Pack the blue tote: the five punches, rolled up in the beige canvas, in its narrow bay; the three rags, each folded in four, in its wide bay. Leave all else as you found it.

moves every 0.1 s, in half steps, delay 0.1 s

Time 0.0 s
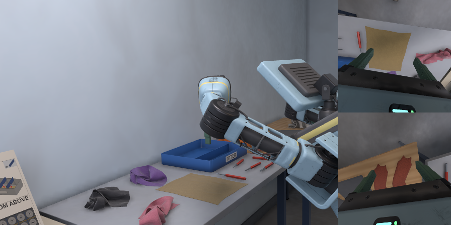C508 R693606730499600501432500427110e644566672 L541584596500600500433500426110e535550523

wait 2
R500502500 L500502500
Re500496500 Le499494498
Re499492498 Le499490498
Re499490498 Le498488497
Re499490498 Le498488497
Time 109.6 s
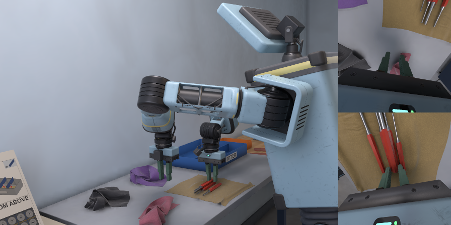C508 R538633628500600500419500558020e594555675 L489618589500600500580500440026e487529521

R503484500
R500488500
R500490500
R508494497
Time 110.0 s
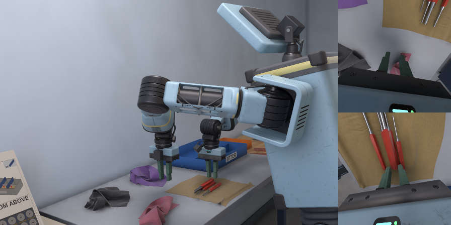C508 R538630628500600500419500558020e594553676 L489618589500600500580500440026e487529521

R515498490
R523502484500498497500
R528502481
R526502482500498500500
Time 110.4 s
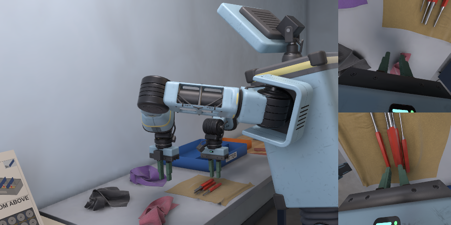C508 R542629626501600500418501558020e595553677 L489618589500600500580500440026e487529521

R520504487
R511506491
R503508498
R499512498
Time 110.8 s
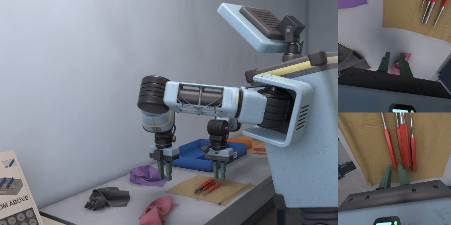C508 R546630623500600500418500557020e595553677 L489618589500600500580500440026e487529521

R499516498
R499514498
R500510500
hold
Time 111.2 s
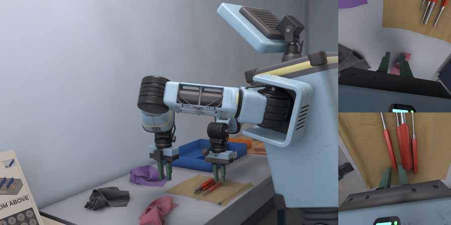C508 R546633623500600500418500557020e595555676 L489618589500600500580500440026e487529521

hold
hold
R500504500
R500508500
R500512500
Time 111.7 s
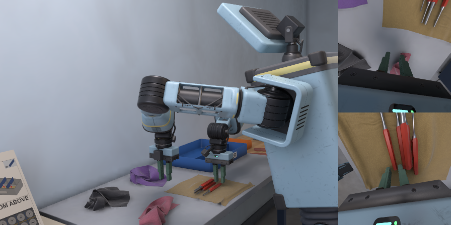C508 R546634623500600500418500557020e595555676 L489618589500600500580500440026e487529521

R498512501
R500512500
R500510497
hold
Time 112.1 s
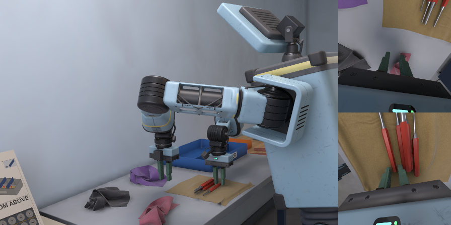C508 R546636623500600500418500557020e595557676 L489618589500600500580500440026e487529521

R500502500
hold
hold
R500500500498500501480
hold
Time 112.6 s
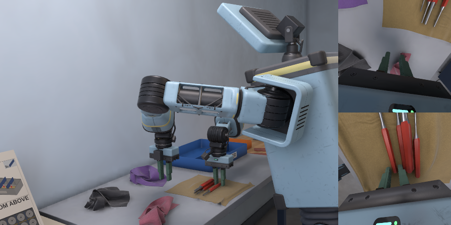C508 R546637623500600500418500557020e595557676 L489618589500600500580500440026e487529521

hold
hold
hold
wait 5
R501488502
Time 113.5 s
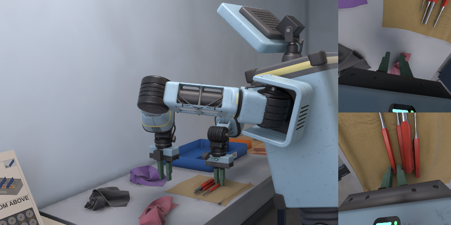C508 R546637623500600500418500557013e595558676 L489618589500600500580500440026e487529521

R501476502
R501472502500502500500
R502474503
R501476504
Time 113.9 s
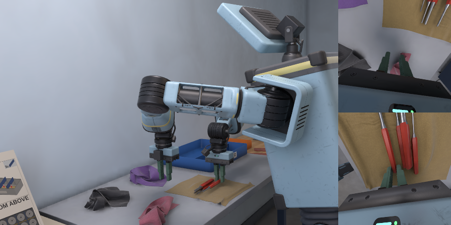C508 R546633623500600500418500558013e596555677 L489618589500600500580500440026e487529521

R501480504
R502488503
R501492504
R498494507501500502500
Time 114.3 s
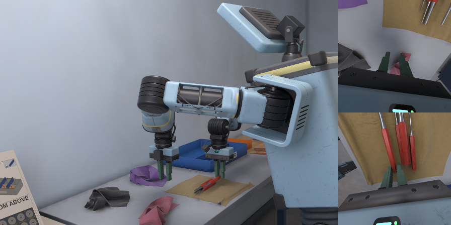C508 R546629624500600500418500558013e597553678 L489618589500600500580500440026e487529521

R494498512
R489500519
R484500525
R481500528
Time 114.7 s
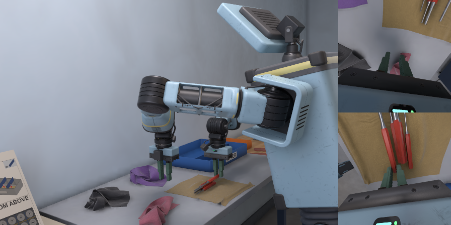C508 R545629627500600500418500558013e597553679 L489618589500600500580500440026e487529521

R479500529500502500500e501492502
R483502526
R483502524
R488502520
